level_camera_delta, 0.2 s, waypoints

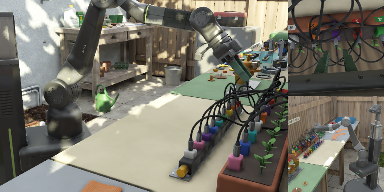R 321 220 982, 60 73 -33, 48 0 88, 30. Base. Camera 405, 0 28 96, 100 -1 0

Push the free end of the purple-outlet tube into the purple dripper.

R456479524503500505500 B500500500
